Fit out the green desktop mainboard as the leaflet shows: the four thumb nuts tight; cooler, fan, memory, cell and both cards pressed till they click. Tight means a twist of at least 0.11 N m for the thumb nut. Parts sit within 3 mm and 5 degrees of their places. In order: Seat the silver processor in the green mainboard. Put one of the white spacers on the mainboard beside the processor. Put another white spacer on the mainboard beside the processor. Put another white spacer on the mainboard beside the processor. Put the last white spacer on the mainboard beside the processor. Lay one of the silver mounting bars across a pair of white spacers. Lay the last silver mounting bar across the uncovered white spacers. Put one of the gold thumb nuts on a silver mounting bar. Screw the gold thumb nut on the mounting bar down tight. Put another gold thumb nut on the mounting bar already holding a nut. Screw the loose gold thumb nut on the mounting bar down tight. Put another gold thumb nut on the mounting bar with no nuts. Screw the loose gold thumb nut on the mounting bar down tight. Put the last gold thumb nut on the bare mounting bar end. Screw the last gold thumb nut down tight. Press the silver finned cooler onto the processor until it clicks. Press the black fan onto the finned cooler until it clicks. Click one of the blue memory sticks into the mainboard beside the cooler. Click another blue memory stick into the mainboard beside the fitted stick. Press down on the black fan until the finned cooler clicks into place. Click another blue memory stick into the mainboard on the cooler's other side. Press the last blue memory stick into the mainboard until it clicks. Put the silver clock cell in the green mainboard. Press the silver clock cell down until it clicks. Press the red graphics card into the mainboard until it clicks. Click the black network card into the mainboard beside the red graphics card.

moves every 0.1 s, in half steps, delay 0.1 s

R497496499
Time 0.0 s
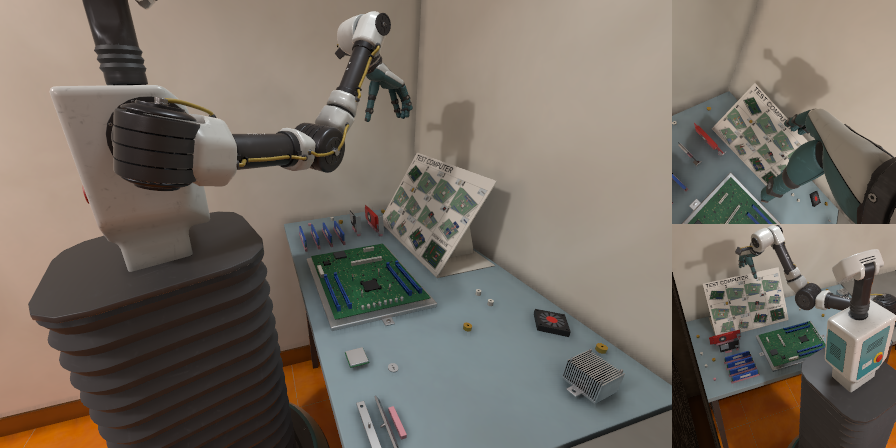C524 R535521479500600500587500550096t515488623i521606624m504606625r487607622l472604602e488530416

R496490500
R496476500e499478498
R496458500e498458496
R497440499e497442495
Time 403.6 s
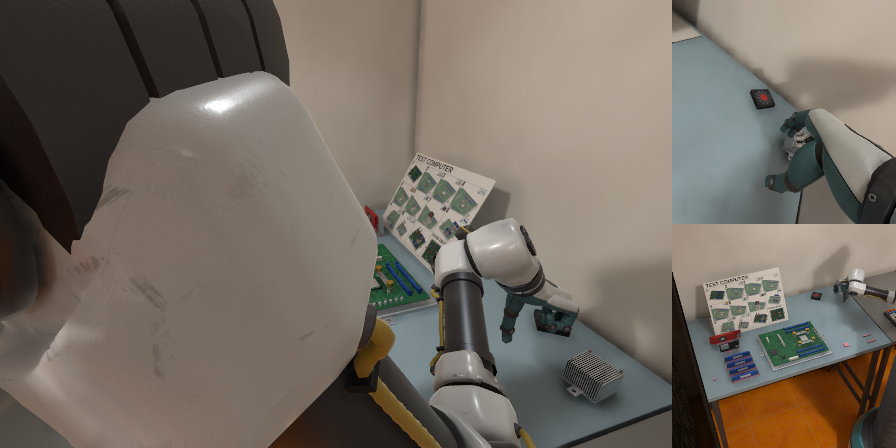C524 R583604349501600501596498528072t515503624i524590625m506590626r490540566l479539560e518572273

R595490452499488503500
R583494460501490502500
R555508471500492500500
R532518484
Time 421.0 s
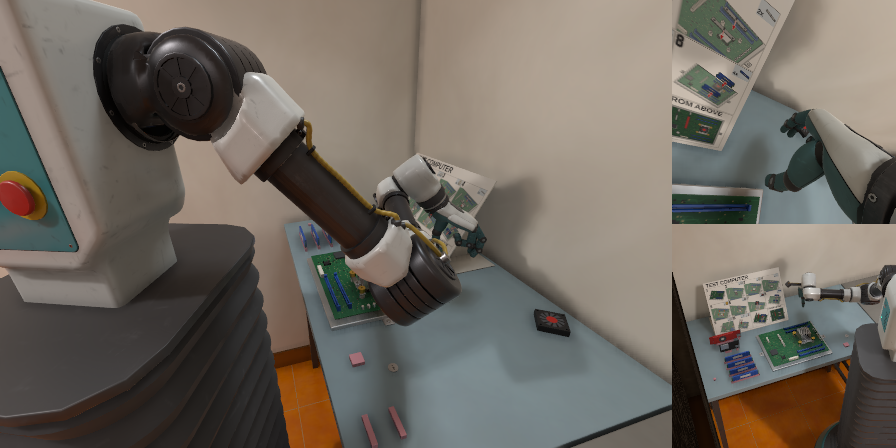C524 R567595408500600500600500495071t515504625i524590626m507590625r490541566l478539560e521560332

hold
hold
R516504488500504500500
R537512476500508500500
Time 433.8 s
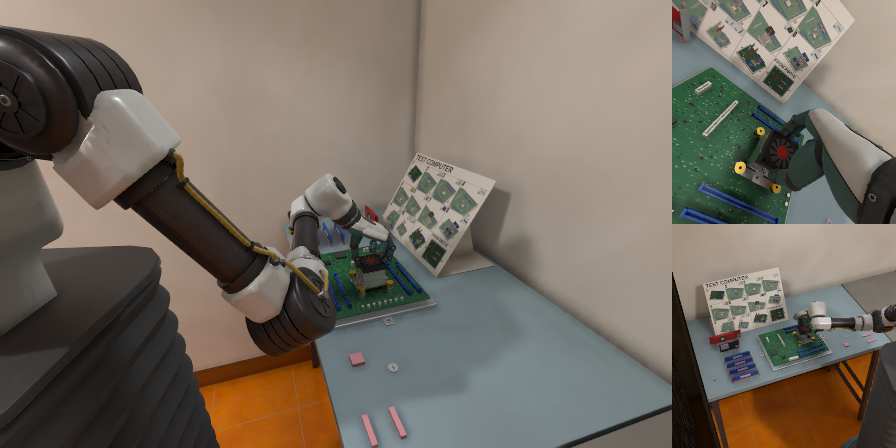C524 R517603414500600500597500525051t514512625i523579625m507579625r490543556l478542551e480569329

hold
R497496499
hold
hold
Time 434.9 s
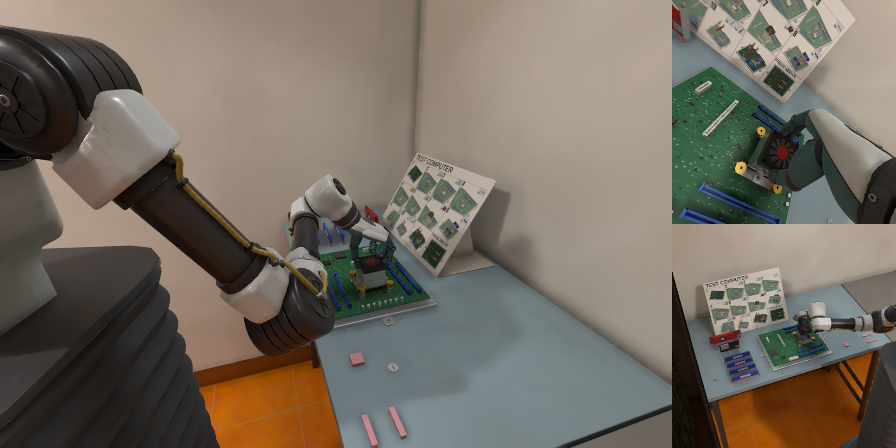C524 R517603414500600500597500525051t514512624i523578625m507579625r490543556l478542551e479569329

R497514499
R497516499
R496520500
R496522500
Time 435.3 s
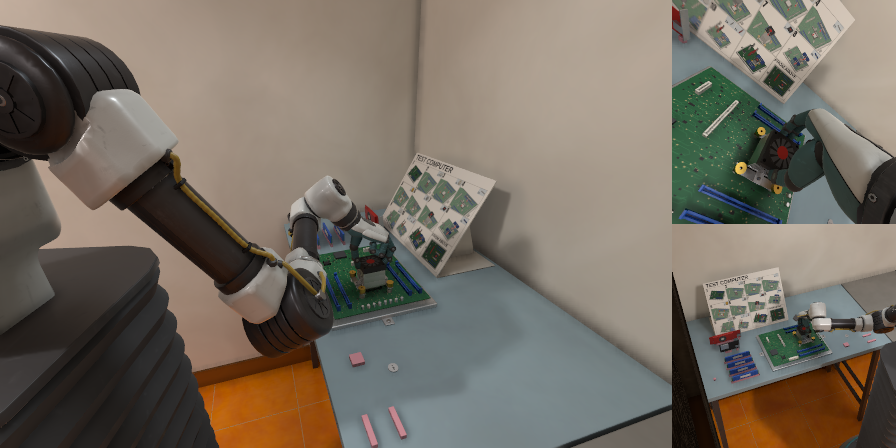C524 R517603415501600501597499525051t514512624i523578625m507578625r490543556l478542551e479570329

hold
hold
R496520497
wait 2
R496514497
R497506499
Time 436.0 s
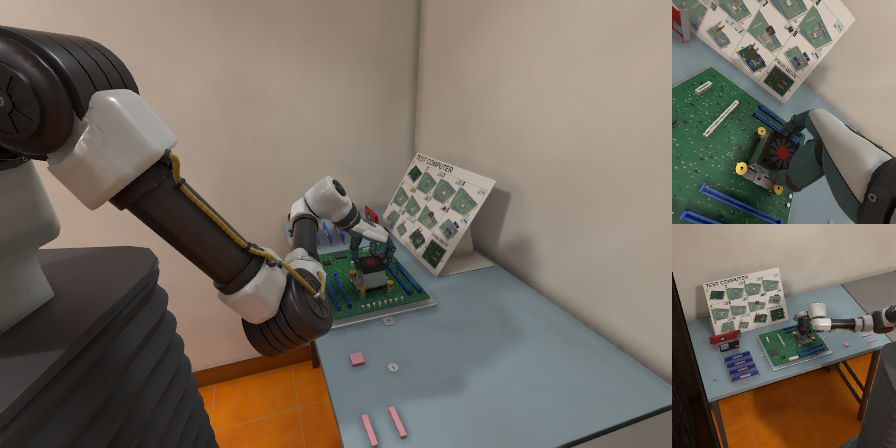C524 R517603415501600501597499525051t514512624i522578625m507578625r490543556l478542551e479570329

R497500499
R497494499
R497492499
hold
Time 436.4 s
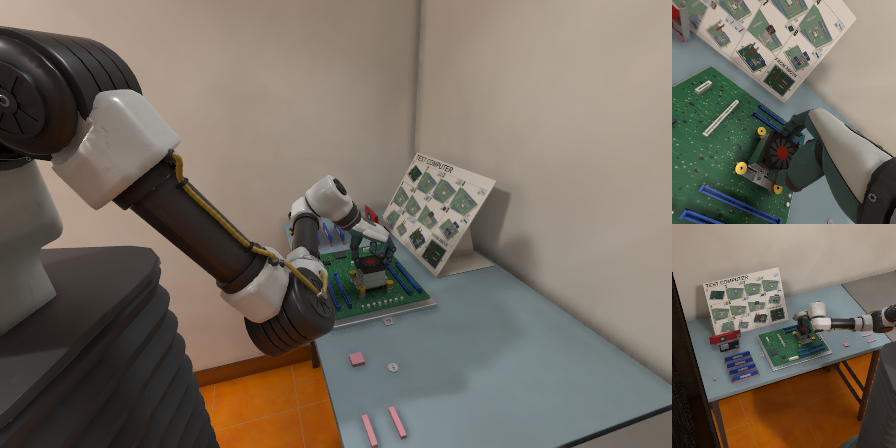C524 R517603415500600500597500525051t514512624i523578625m507578625r490543556l478542551e480569329

hold
R497494499t504537491i499482497m499481495
Rt501513499i500494499m500493499
Rt500499500i500501500m500501500
Rt500497500i499503500m500503500
Rt500496499i499505500m500504499
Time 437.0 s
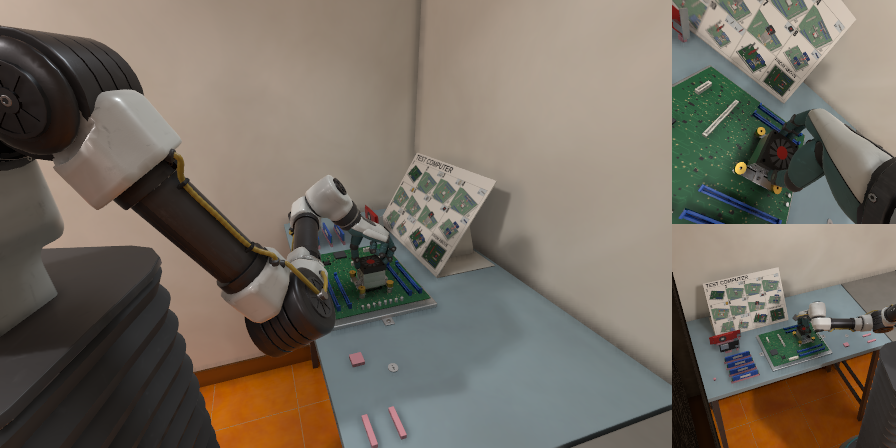C524 R517603415500600500597500525054t514510624i523579625m507580625r490543556l478542551e480569329

Rt500491499i500511500m500511500r500499504l501498503
Rt501494500i501507500m500507500l500499503
Rt501499500i501502500m500503500r500498507l500499504
Rr500500504l500499502
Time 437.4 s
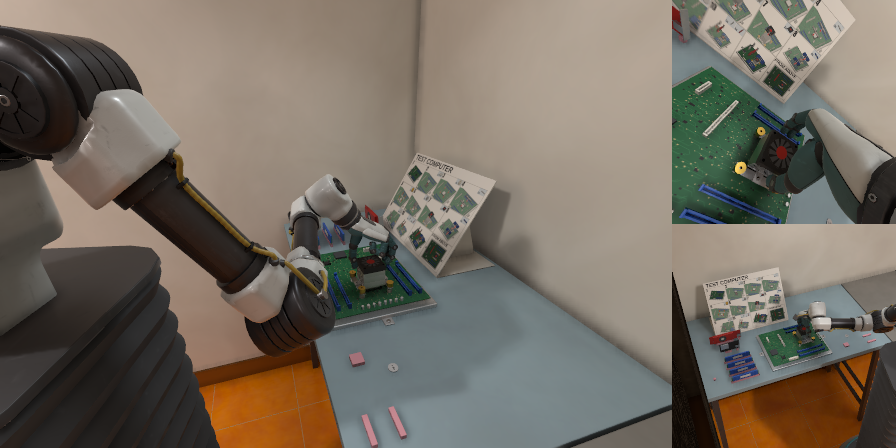C524 R517603414500600500597500525071t514503624i523589625m507589625r490542559l478541553e480569329

Rt500503500r500500504l501498504
Rm500499500r500500502
Rr500500502l501499503
R498494501
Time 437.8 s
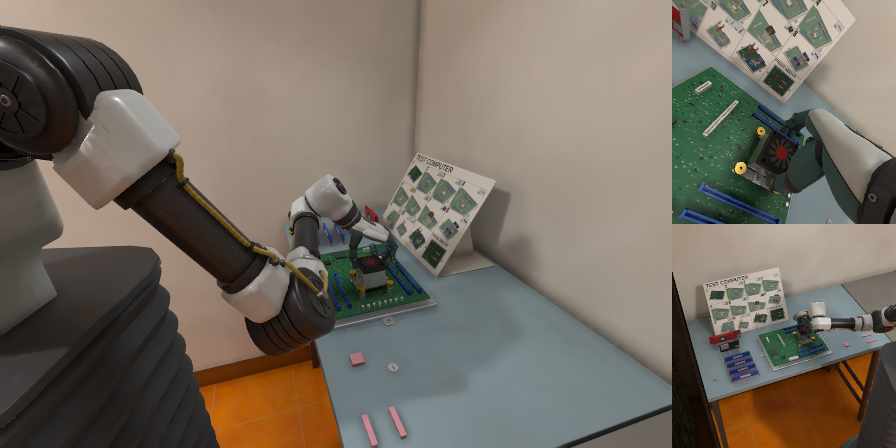C524 R517603415500600500597500525068t515505624i523588625m507588625r490541564l479539557e480569329

R498482501r500499501
R498466501t500508500i500494500m500494500r500499501l500500501
R497450499t500514500i500488500m500488500
R497446499t500513500i500488500m500488500
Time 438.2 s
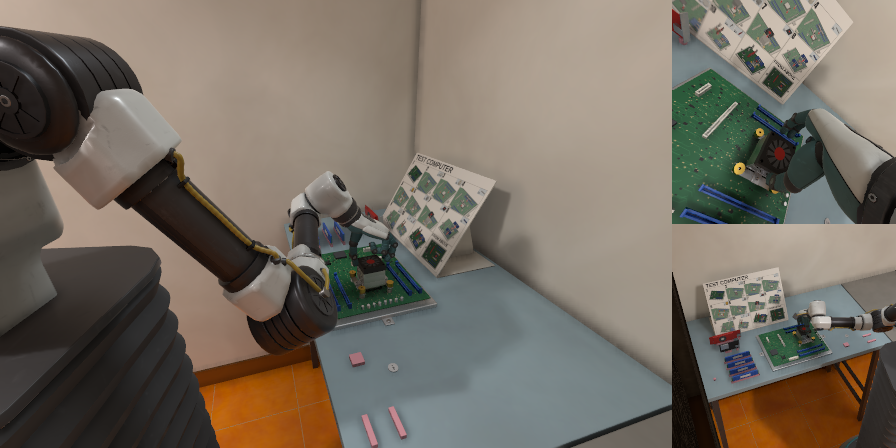C524 R517600415500600500597500525064t515507624i523586625m507586625r490540566l479539559e481569330

R497460499t500511500i500488500m500488500
Rt500509500i500488500m500488500
Rt500509500i500489500m500489500
Rt500508500i500494500m500495500
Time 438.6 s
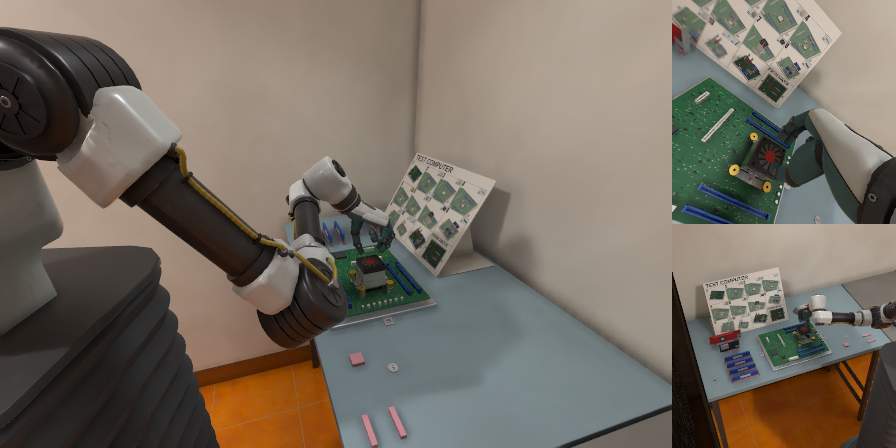C524 R517593414500600500597500525032t515523624i523570626m507570625r490540566l479539559e484567330

Rt500502500i500497500m500497500
Rt500503500
Rt500504499i500496499m500497499 B503500505
Rt500502500i500499500m500499500 B510501518
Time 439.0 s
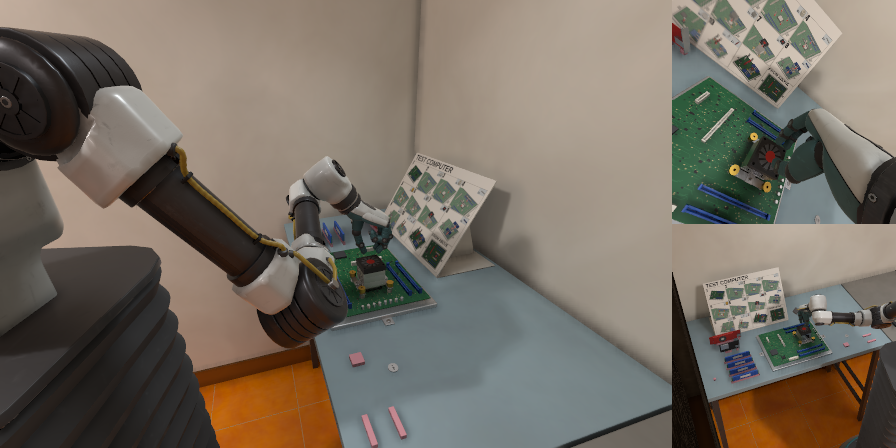C524 R517593414500600500597500525020t515529624i523563626m506563625r490540566l479539559e484567330

R497498504t500505499i500497499m500497499r500500499l500501499 B521503535
Rt500499500i500501500m500501500r501500500l500501500 B531505551
Rr500500501 B537506561
Rt500498501m500502501r500500501 B539507565
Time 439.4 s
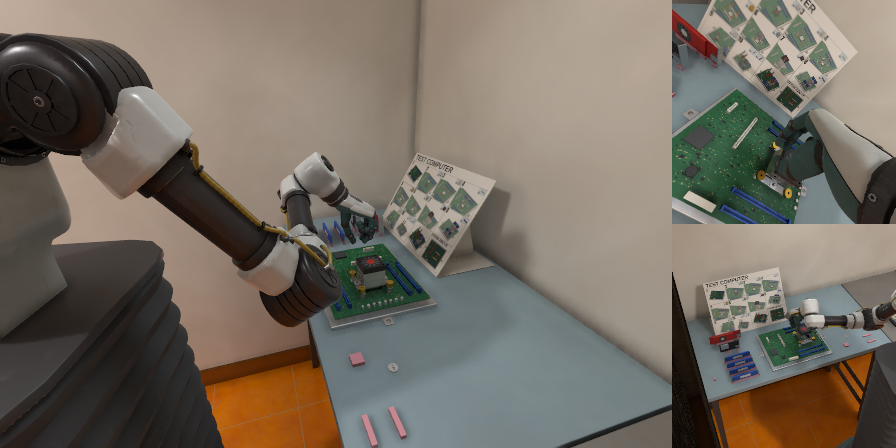C524 R508593432500600501594500534013t515533623i523561625m506561625r490540565l478539559e481567347

B536506561
Ri500501500 B528505548
B519503532
B508501513
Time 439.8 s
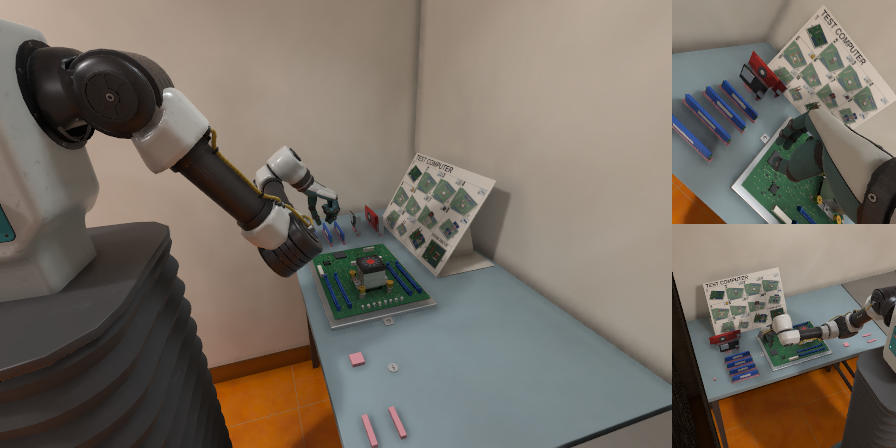C524 R484594466500600499587500549017t515531624i523562625m507563625r490540566l478540559e473567375

hold
hold
hold
hold
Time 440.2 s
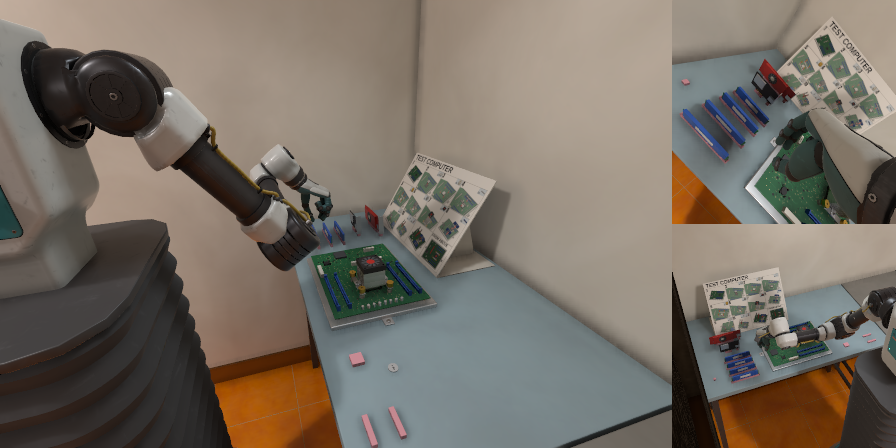C524 R481593468500600500586500551017t515531624i523563625m507563625r490540566l478540559e473566379

hold
hold
hold
hold
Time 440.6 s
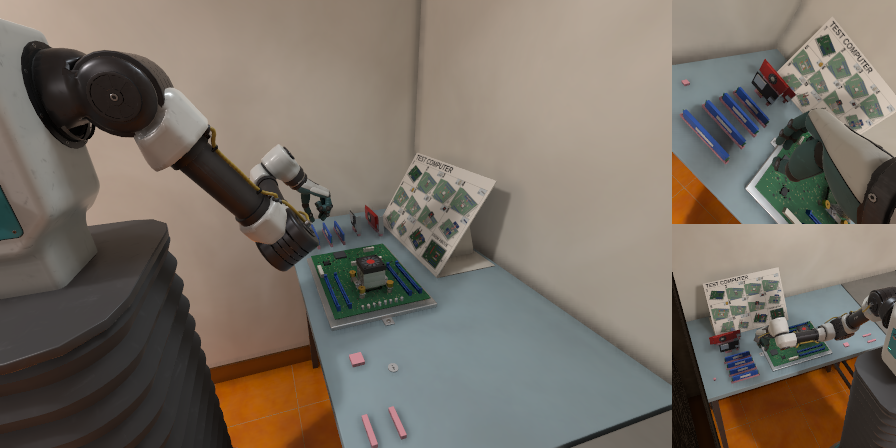C524 R481593469500600500586500551017t515531624i523563625m507563625r490540566l478540559e472567379

R489506514502506499500
R477516531501510497500
R462528551500516496500
R455534564502520495500
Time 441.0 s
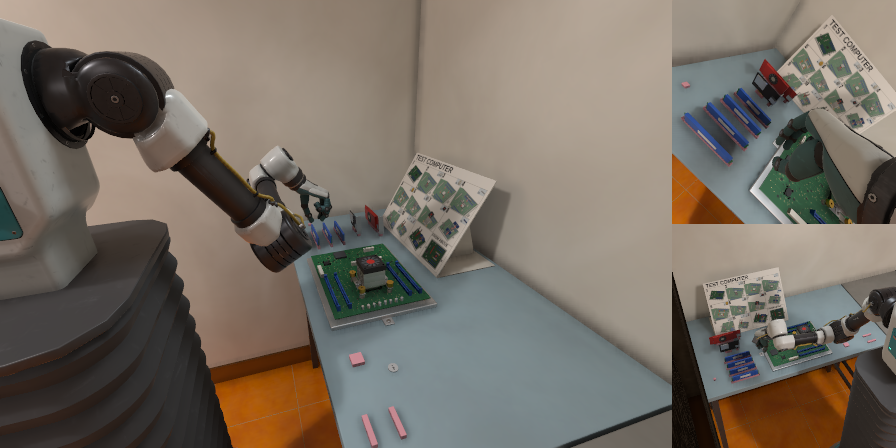C524 R479595472500600501588500548017t515531624i523563625m507563625r490540566l478540559e466569382

R448540572504524494500
R449540573504526494500
R453540565504524494500
R460538555502520495500
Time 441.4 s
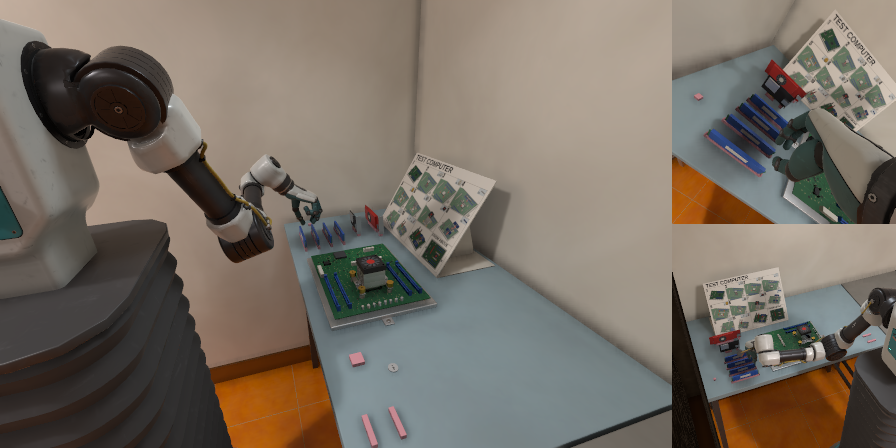C524 R471603485504600501594496534017t515531624i523563625m507563625r490540566l478540559e445570396

R474534533503512496500
R485528516501508497500
R496518502
hold
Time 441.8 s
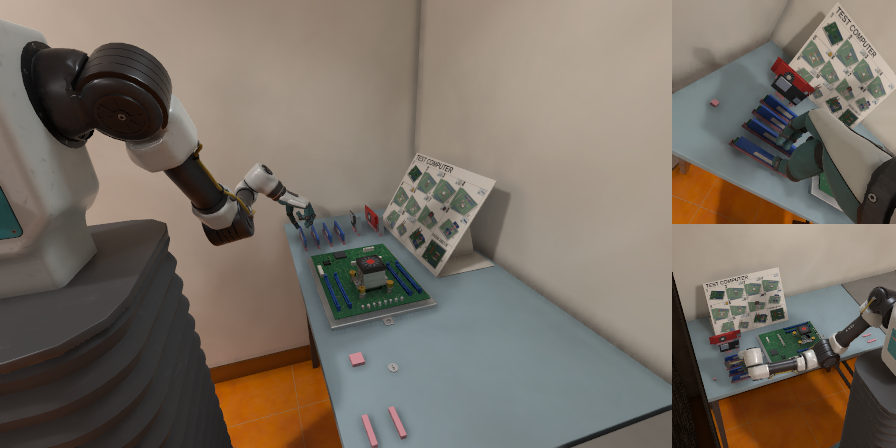C524 R465610493507600501597493525017t515531624i523563625m507563625r490540566l478540559e435566405

hold
hold
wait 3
R501494497
hold
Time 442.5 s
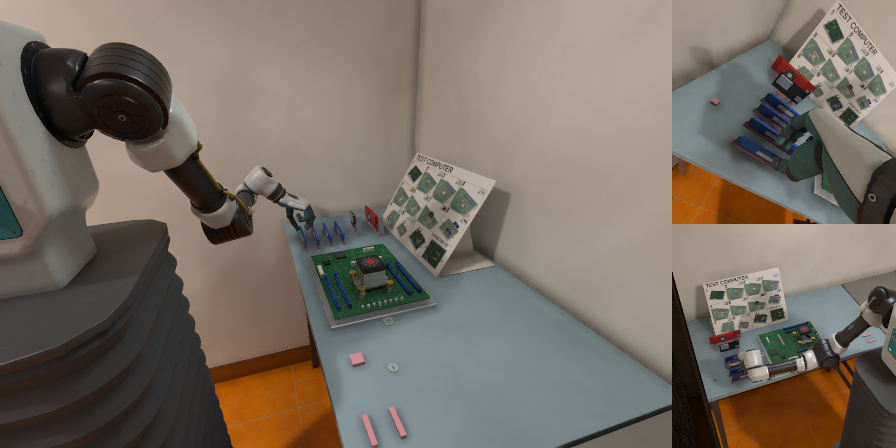C524 R465611494507600501597493524017t515531624i523563625m507563625r490540566l478540559e435566406

hold
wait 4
R496514500
R494530501
R493534499
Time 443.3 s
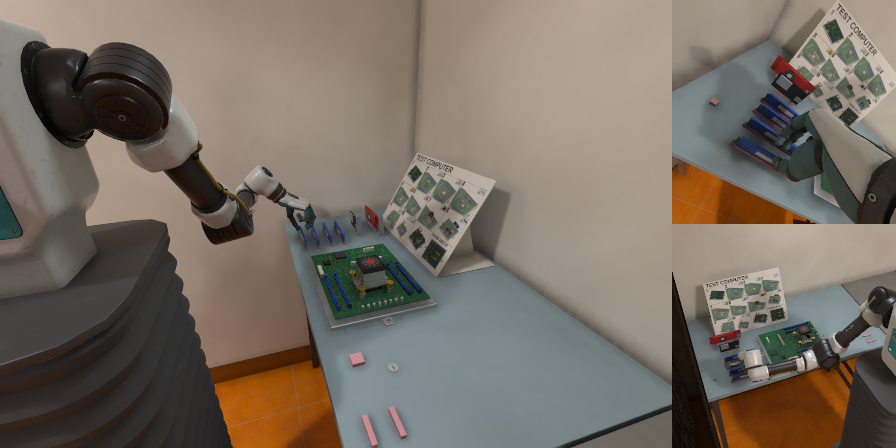C524 R465612494507600501597493524017t515531624i523563625m507563625r490540566l478540559e435566406

R497522499
R499510498
hold
hold
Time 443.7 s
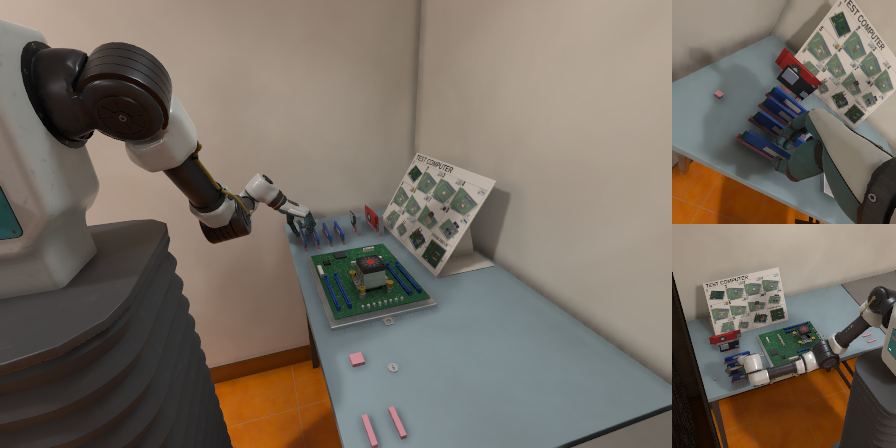C524 R465618494507600501597493524017t515531624i523563625m507563625r490540566l478540559e434565406

Rt500505500i500496500m500495500
hold
Rt500505500i500496500m500494500
Rt500505500i500496500m500494500
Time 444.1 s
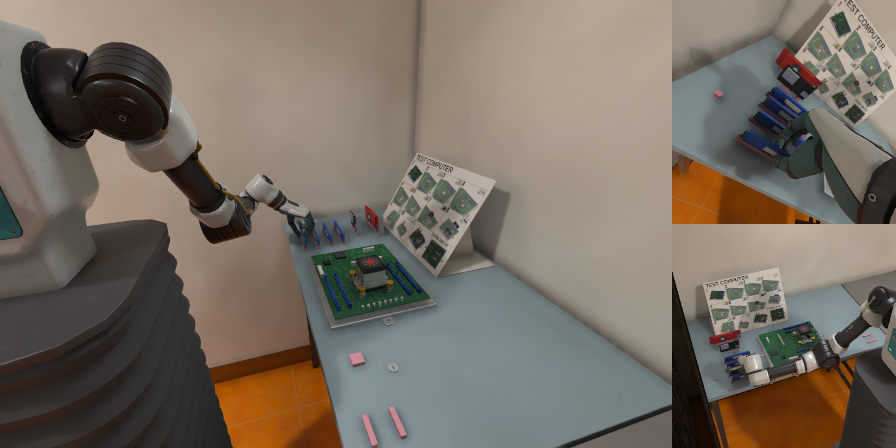C524 R465618494507600501597493524009t515535625i523560625m507559626r490540566l478540559e434565406

Rt500505500i500496500m500494500
Rt500500499i500495500m500499499
Rt500500499i500495500
Rt500507498i500499499m499496498
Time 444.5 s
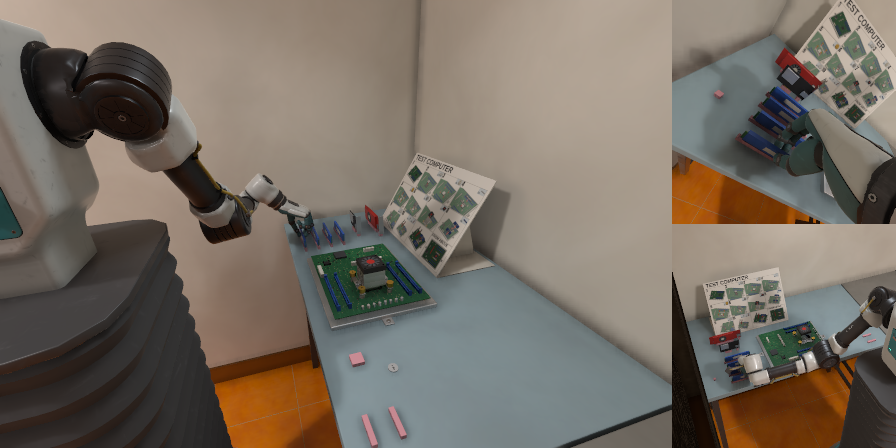C524 R465618494507600501597493524005t515536625i524555626m507556626r490540566l478540559e434565406

Rt501515496i499497498m499493498r500500498l501500498
Rt502521493i498495497m499491496r500500497
Rt502520493i498492497m499489495r500500497l501500497
Rr500500497
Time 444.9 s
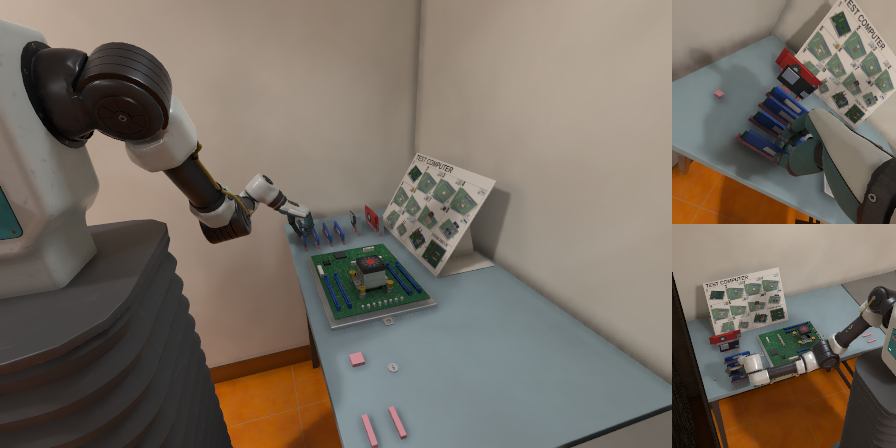C524 R465618494507600501597493524002t515538624i523556625m506555626r490540564l479540558e434565406

Rr500500497l500500498
Rr500500497l500500498
hold
Rr500500497l500501498
R499490498
R499478498r500501497l500501498
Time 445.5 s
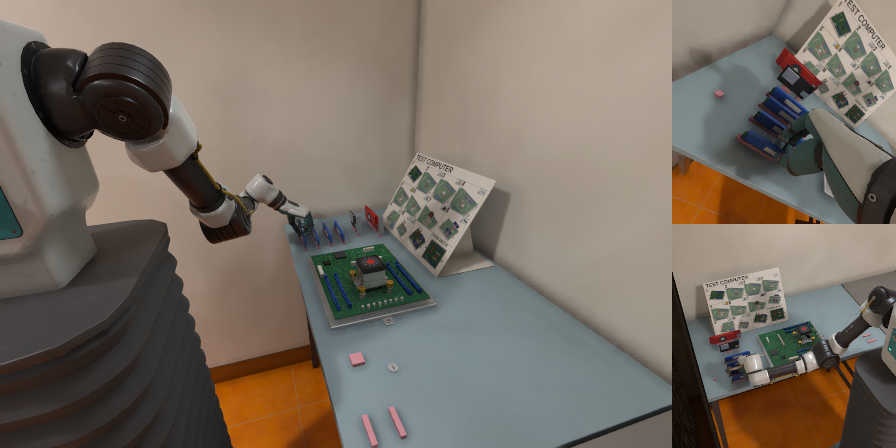C524 R465618494507600501597493524002t515538625i523555625m505555626r490540560l479540554e434565406

R499460498
R498442496
R498426496r500501499l500501499
R499414498
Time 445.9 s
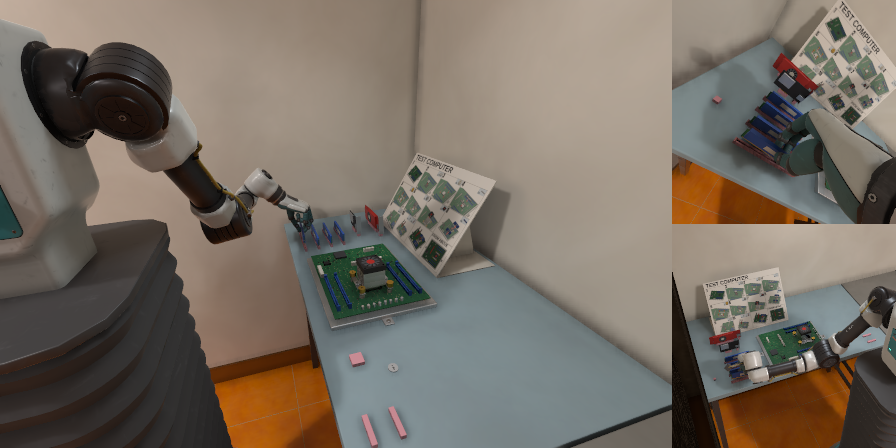C524 R465612494507600501597493524002t515538625i523556625m505555626r490541557l478541552e434566406

R499414498
R497422499r499502499l500500499
R497446499
R499472498
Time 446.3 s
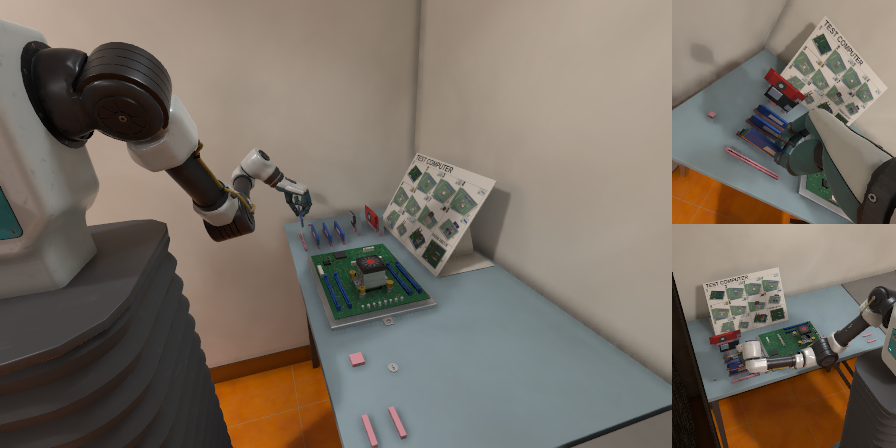C524 R465596494507600501597493524002t515538625i523556625m505555626r490542556l478542551e436564407

R498490496500500500500
R498496496
Rt501518494m500489494
hold
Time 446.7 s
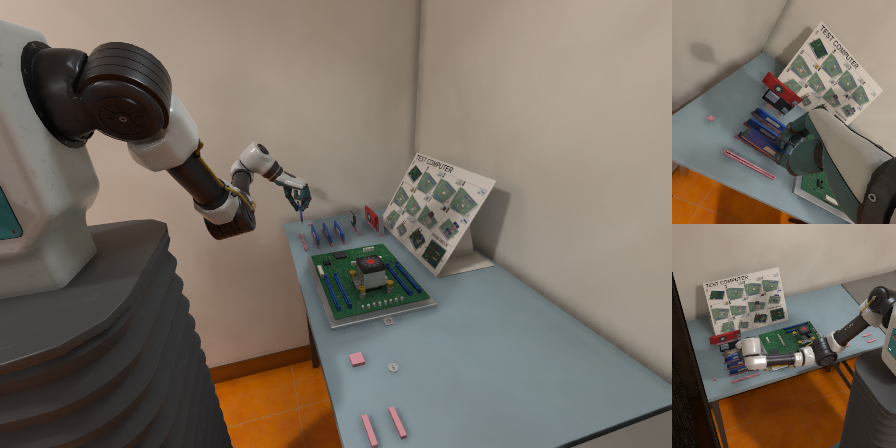C524 R465593494507600501597493524002t515538625i523556625m505555626r490543556l478542551e436564408

R499496498
B497500496
B490499482
B479499464
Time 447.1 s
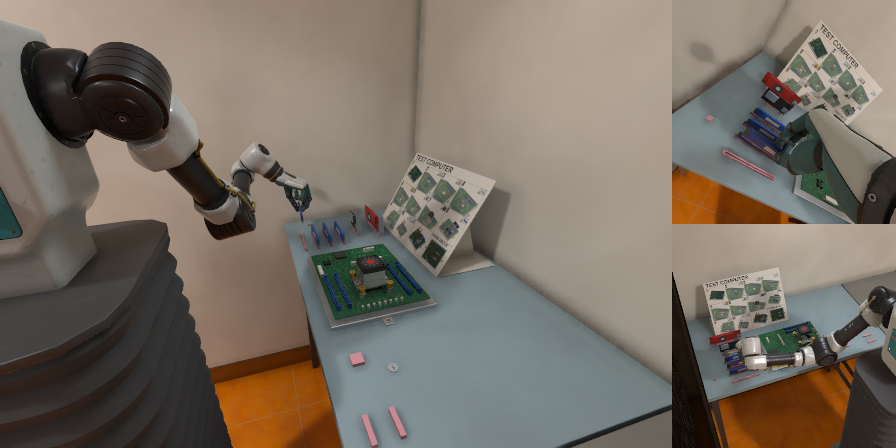C524 R466594493507600501597493523002t515538625i523555625m506554625r490543556l478542551e436564407

B470499448
B463499438
B461499434
B464499438
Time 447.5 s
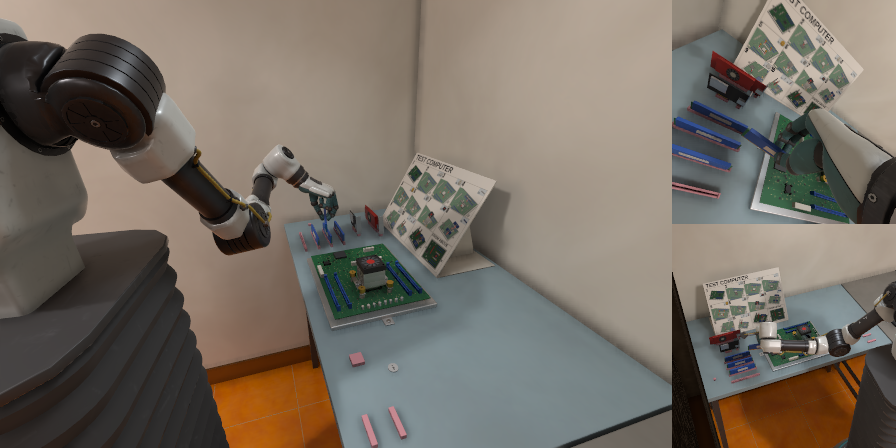C524 R491593466507600500599493508002t515538625i523555625m506554625r490543556l478542551e448564389

B471499449
B480500466
B491500485
hold
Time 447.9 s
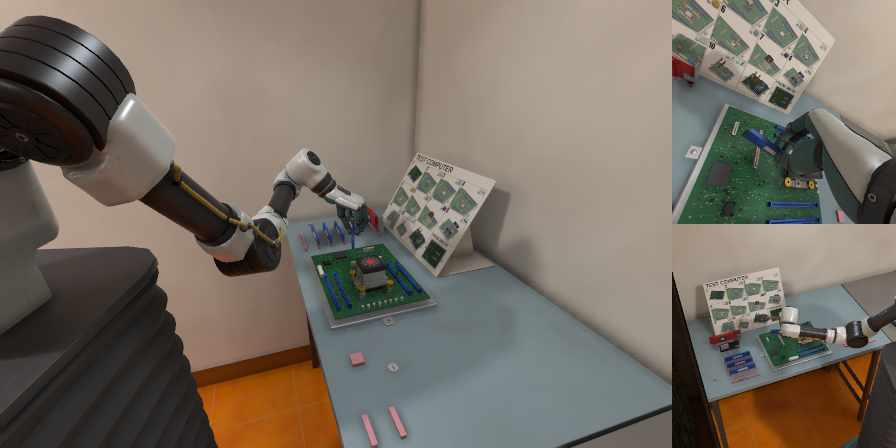C524 R508593441507600500600493496002t515538625i523556625m506554625r490543556l478542551e456564368

hold
hold
hold
hold
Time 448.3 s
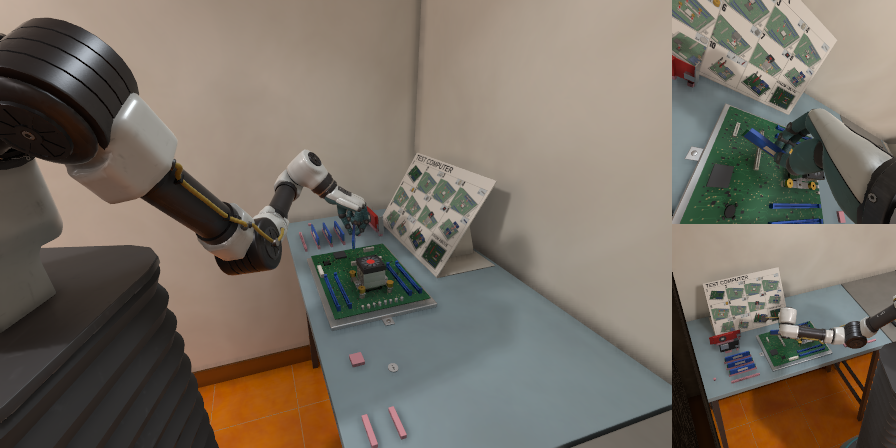C524 R508594443507600499600493496002t515538625i523555625m506554625r490543556l478542551e456564368

hold
hold
hold
hold
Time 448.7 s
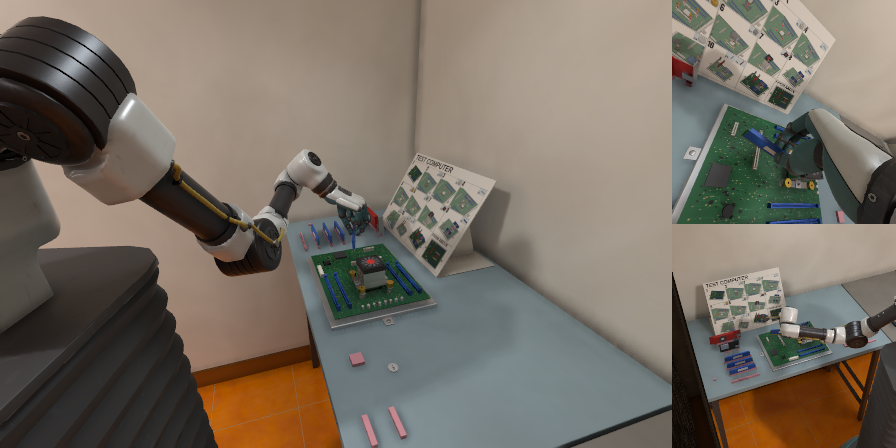C524 R508593442507600499600493496002t515538625i523555625m506554625r490543556l478542551e457564368

hold
R511484486500496500500
R525474474500492500500
R546472458500488500500
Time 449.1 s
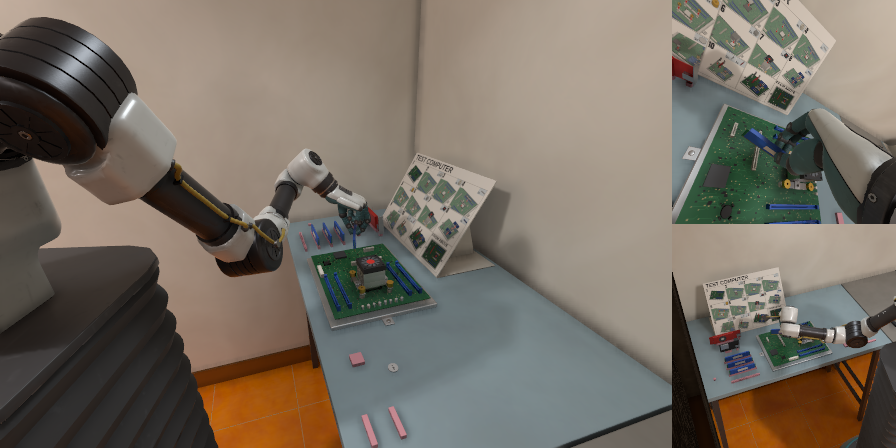C524 R510592441507600500600493497002t515538625i523555625m506554625r490543556l478542551e457564367

R559480447500484500500
R571494435500482500500
R573508434500480500500
R566534439500480500500
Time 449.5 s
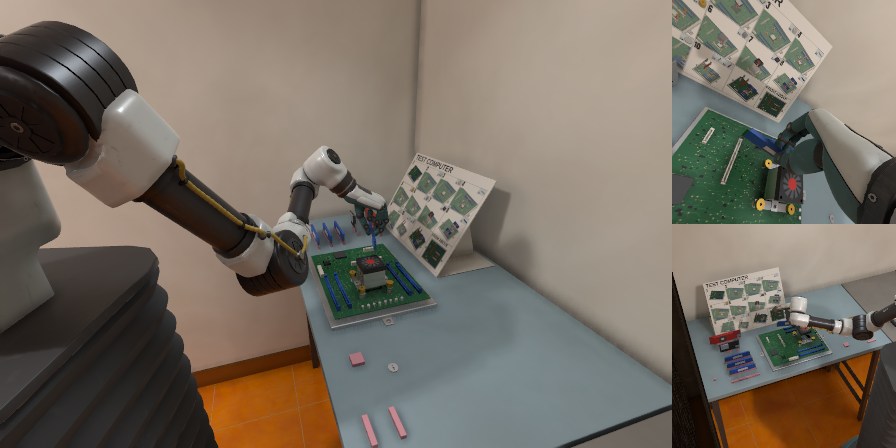C524 R522590431507600500599493508002t515538625i523555625m506554625r490543556l478542551e469566356

R557552448502480499500
R546562458502484499500
R536556465502486499500
R525546477500490500500
